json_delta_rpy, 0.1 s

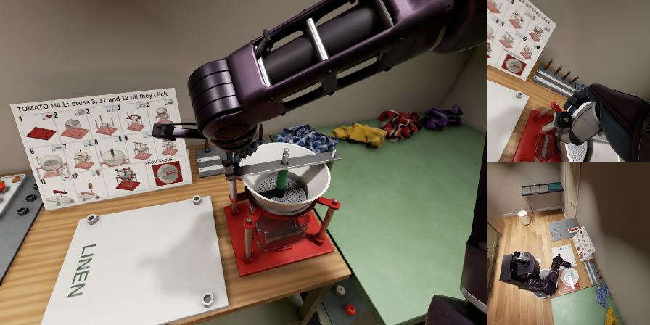R 436 -74 253, 0 0 -100, 94 -34 0, 33, tips 12 16 104, 20 63 105, 5 62 106, -8 34 54, -18 33 49. Base. Head -14 41. Camera 133 -22 530, 73 -18 -66, -24 -97 0

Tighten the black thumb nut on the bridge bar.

{"arm": {"grip": 0.30, "middle": {"middle_x": 0.3, "middle_y": -1.9, "middle_z": 0.8}}}
